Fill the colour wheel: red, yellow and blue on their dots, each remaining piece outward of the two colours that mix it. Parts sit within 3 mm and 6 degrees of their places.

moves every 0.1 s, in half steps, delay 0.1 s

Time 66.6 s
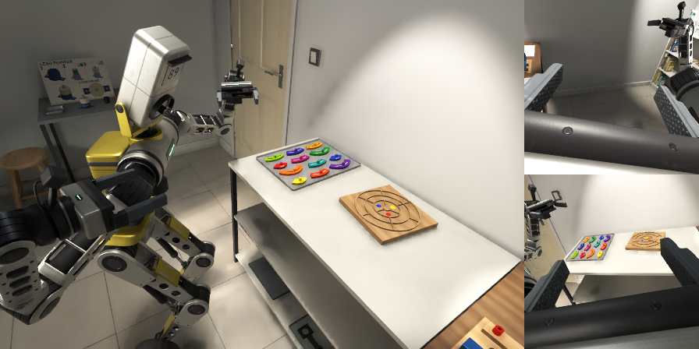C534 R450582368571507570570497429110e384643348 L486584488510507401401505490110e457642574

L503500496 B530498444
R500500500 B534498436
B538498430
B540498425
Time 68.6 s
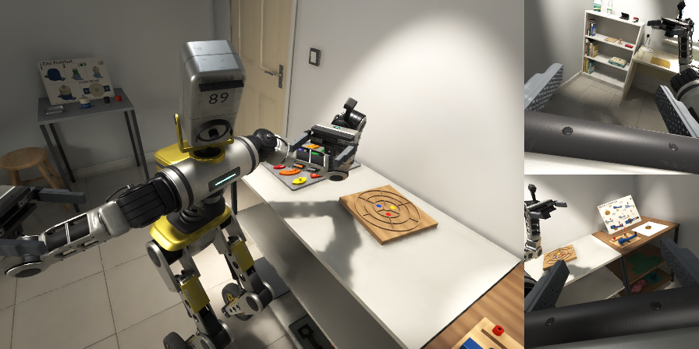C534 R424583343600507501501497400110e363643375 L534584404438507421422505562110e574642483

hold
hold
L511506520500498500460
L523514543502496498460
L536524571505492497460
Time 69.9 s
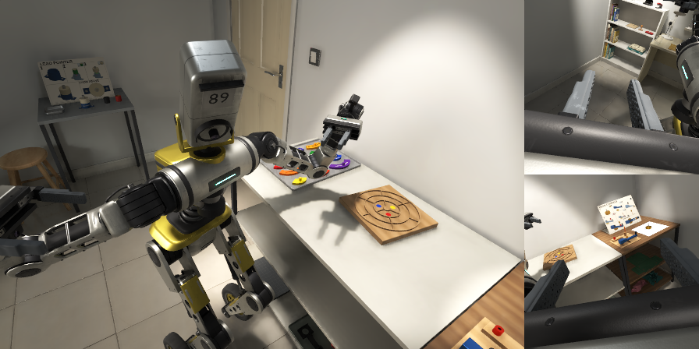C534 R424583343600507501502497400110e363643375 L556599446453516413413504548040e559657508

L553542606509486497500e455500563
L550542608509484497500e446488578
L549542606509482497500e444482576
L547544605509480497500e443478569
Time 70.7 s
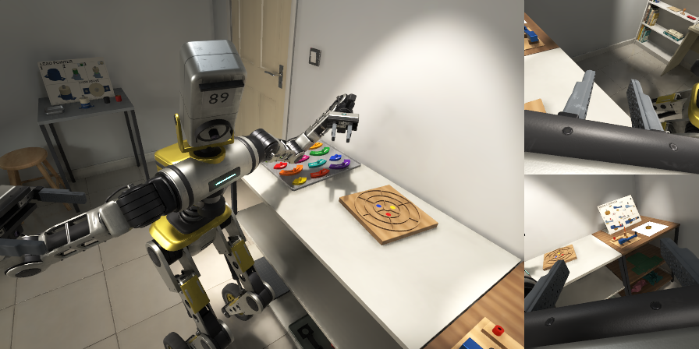C534 R424583343600507501501497400110e363643375 L576617491478528406403503524040e537653534

L520560607514464500500e426476542
L508566607516456501500e415486534
L496570605518450501500e409498523
L483572601520446503500
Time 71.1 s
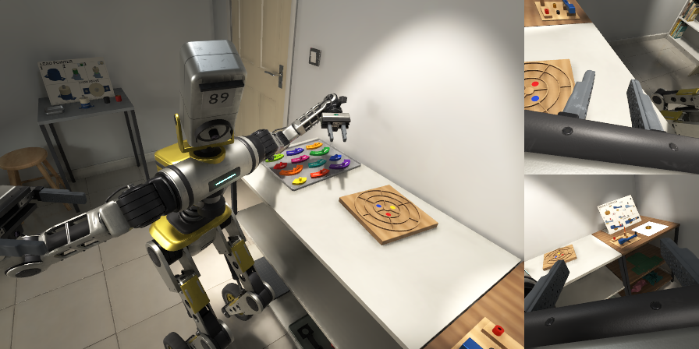C534 R425583343600507501501497400110e363643375 L580629513503537407400502498040e521648543

L470574594519442507500
L457572584519440509500
L448570576519440509500
L440568567516440511500
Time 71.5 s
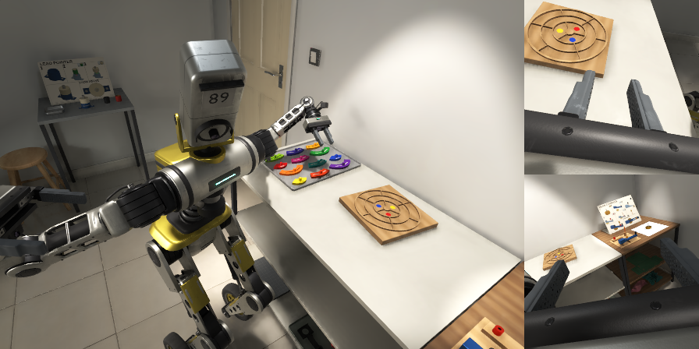C534 R424583343600507501501497400110e363643375 L574645533538550422410501457040e500653542

L435568562514440513500
L431566559514440515500e412538442
L428566555511440516500e424536436
L424566552509440518500e426526433
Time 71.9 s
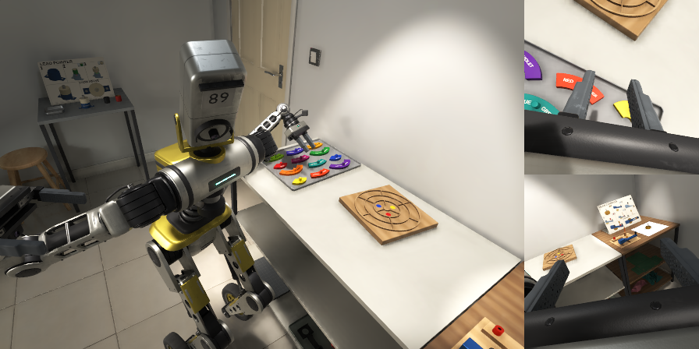C534 R424583343600507501501497400110e363643375 L560659547562562451438501422040e478660532

L421564549507440519500e431518431
L424558544505444519500
L432552539505450517500
L446540529504462513500
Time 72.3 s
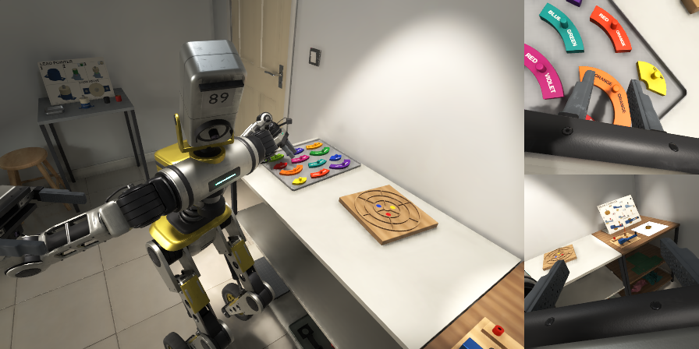C534 R424583343600507501501497400110e363643375 L543673558567573484477500403040e464664517

L460528520501472508500
L478516512499484506500
hold
hold
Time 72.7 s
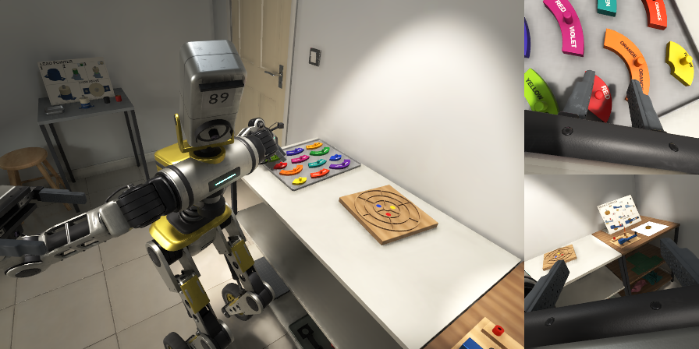C534 R424583343600507501501497400110e363643375 L534679563563577499499500400040e458665510

hold
L495520507
L489540514
L492546513e509518485
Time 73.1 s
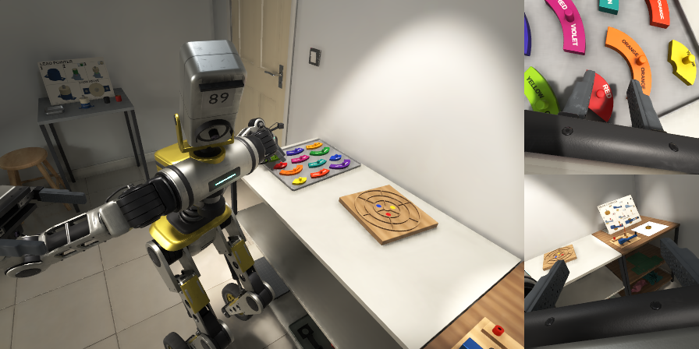C534 R424583343600507501501497400110e363643375 L534681563563578499499500400040e459665510

L497538506e517526483
L500522500e514520488
L500508500
hold
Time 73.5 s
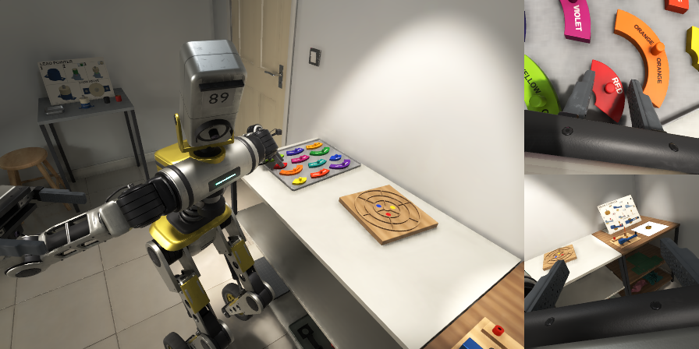C534 R424583343600507501501497400110e363643375 L532689565563578499499500400040e461669508

L500500500500500500487
hold
hold
hold
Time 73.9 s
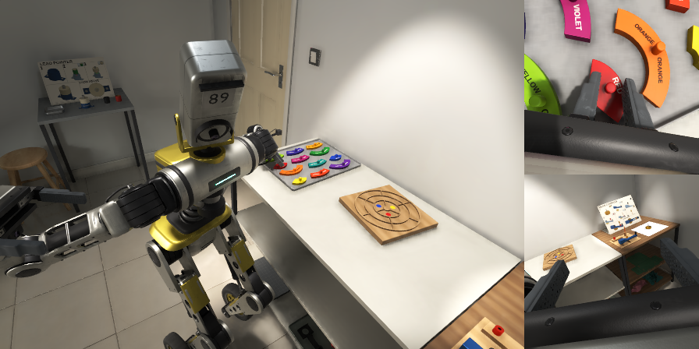C534 R424583343600507501501497400110e363643375 L532689565563578499499500400027e461669508

L500500500500500500473
hold
hold
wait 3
L505478497
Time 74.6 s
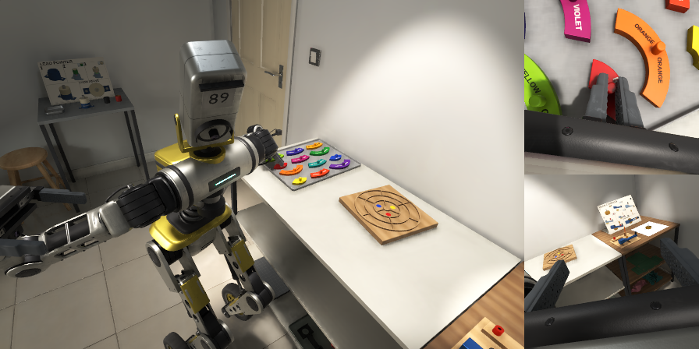C534 R424583343600507501501497400110e363643375 L532689565563578499499500400011e461669508

L512454488500504500500
L539444464502514500500
L565448438500524500500
L584464423500530500500e535504534
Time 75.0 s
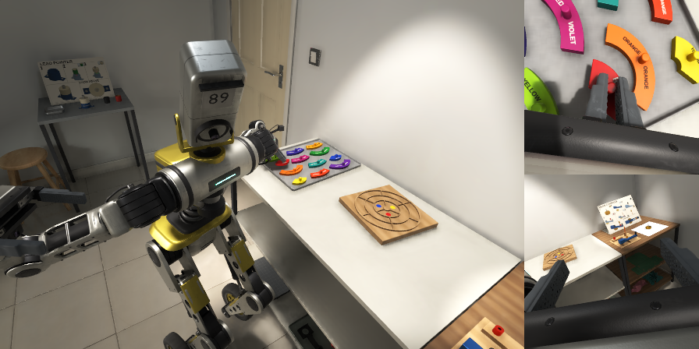C534 R424583343600507501501497400110e363643375 L536681561563578497495501400011e461667511

L593482419500532500500e549512535
L597492417498532500500e557514534
L597496417498530500500e563512535
L597498417500526498500
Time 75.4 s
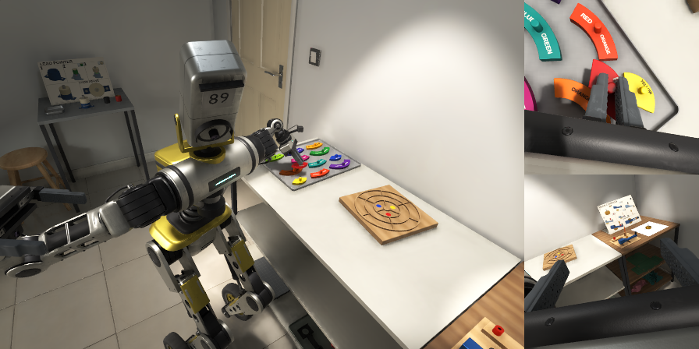C534 R424583343600507501501497400110e363643375 L556676544560578483472500404011e471669519

L597498417500524498500
L594498415500522500500
L590498412500520500500
L589498408500518498500e587506515
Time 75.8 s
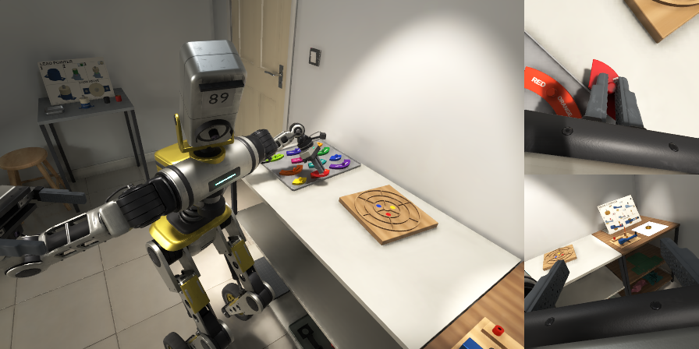C534 R424583343600507501501497400110e363643375 L577676526556578472455500411011e486670526

L585498407500516498500e592504510
L583498405500516500500e592498508
L583498405498514500500
L583498405498512500500
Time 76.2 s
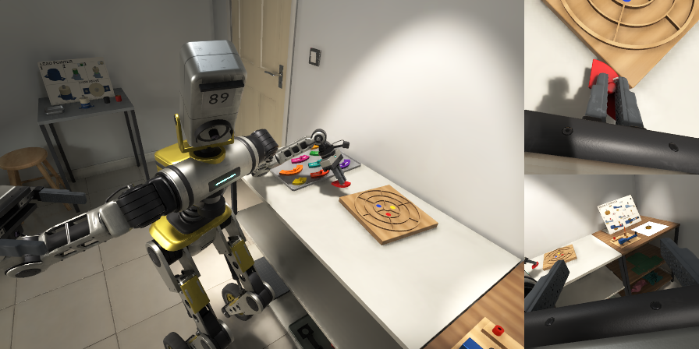C534 R424583343600507501501497400110e363643375 L595676506552578465444501417011e505670529

L585500405500510500500
L587500407500510498500
L586500411498508498500
L583502419498506500500
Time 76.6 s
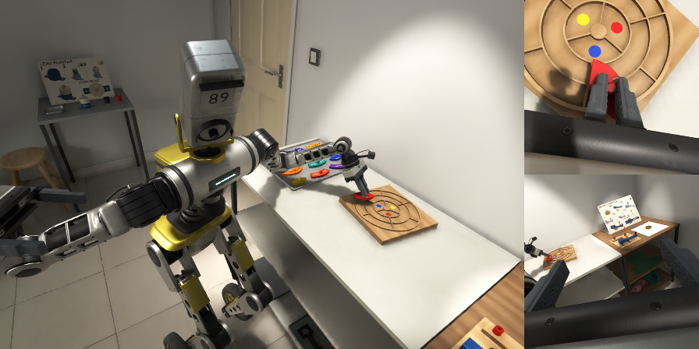C534 R424583343600507501501497400110e363643375 L614676486548578461437501423011e527666529

L575504430e578474473
L555510449e553486473
L536514466
L517510483
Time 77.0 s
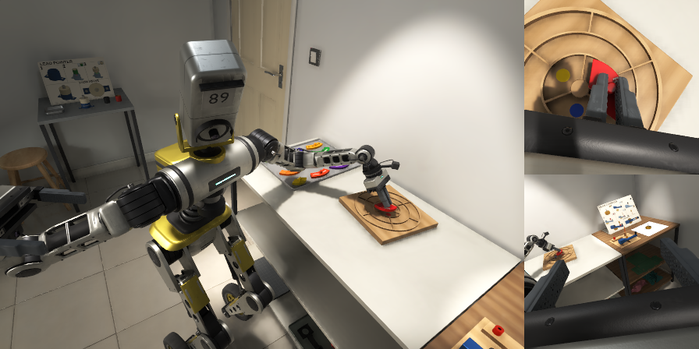C534 R424583343600507501501497400110e363643375 L629677471547578459434500425011e543660524

hold
hold
L500500500500502500500
hold
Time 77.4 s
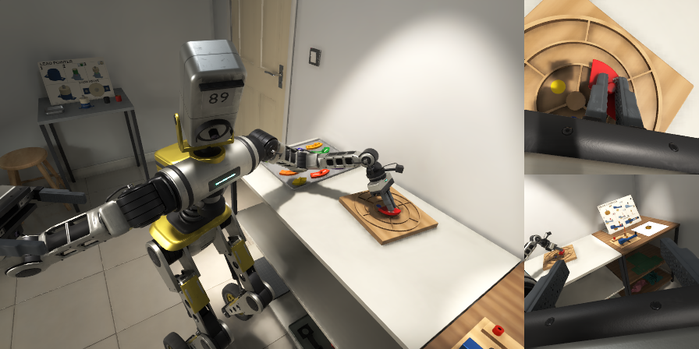C534 R424583343600507501501497400110e363643375 L631678469548578459435500424011e545660522

L503502505500500500500
L506508515500498498500
L507512517
L506512513500498500500
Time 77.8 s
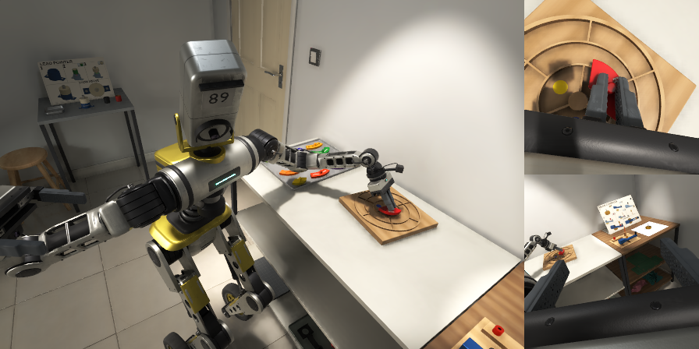C534 R424583343600507501501497400110e363643375 L632679470548578459434501425011e545660522

L503512507
L502516502
L500516500
L500514500
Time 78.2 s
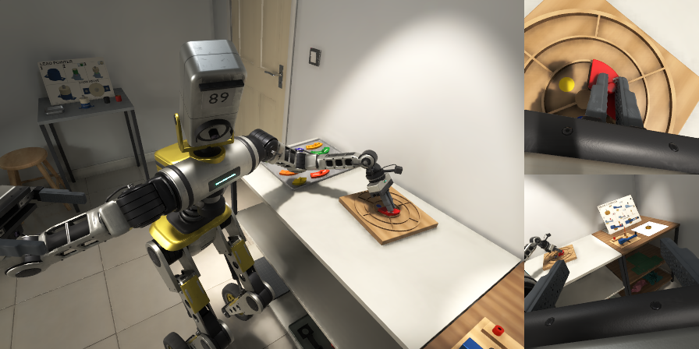C534 R424583343600507501501497400110e363643375 L633682472548578459435501424011e544661522

L500510500
hold
hold
L500502500500500500529
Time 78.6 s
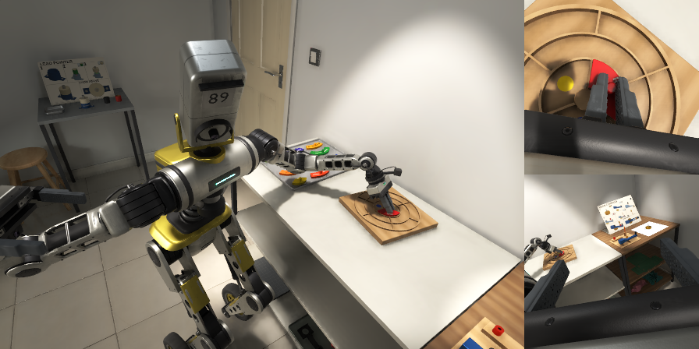C534 R424583343600507501501497400110e363643375 L633684472548578459435501424011e543662522

L500500500
L500496500
L500490500
L495474503500502500500
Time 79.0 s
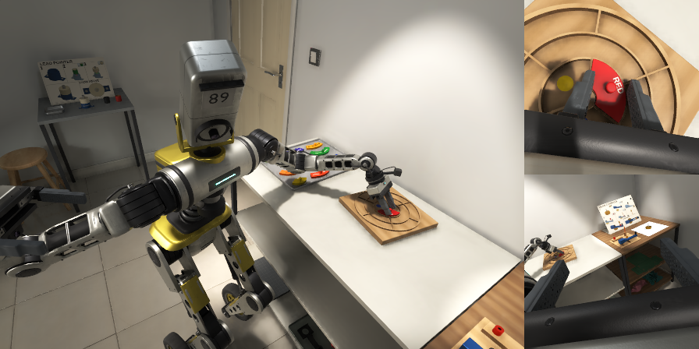C534 R424583343600507501501497400110e363643375 L633684472548578459435501424040e543662522

L486460510500506500500
L458458531500514500500
L428466551500522500500
L412480564500526500500e433522525
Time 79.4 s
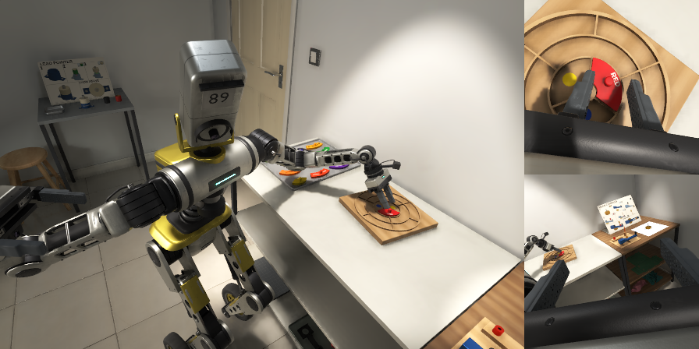C534 R425583343600507501501497400110e363643375 L629676475546578457431501427040e541660525

L407490569500528500500e428526520
L405500571500526502500e424524517
L403504571500524502500e424518515
L403504571500522502500e423514511
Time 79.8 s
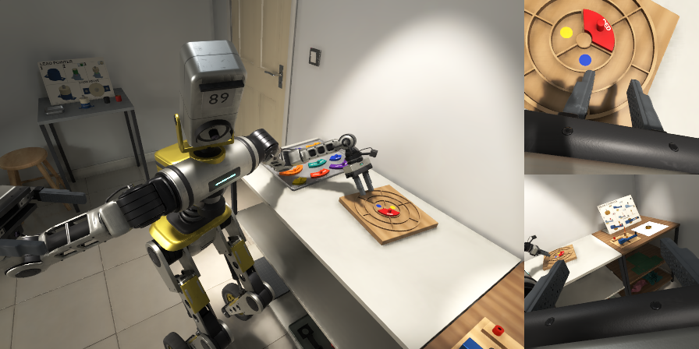C534 R424583343600507501501497400110e363643375 L609673489538577449419501442040e526665530

L403504571500522502500e423504513
L404506573502520500500e415486524
L404506573502516502500e413482522
L403506571500514502500e409474519
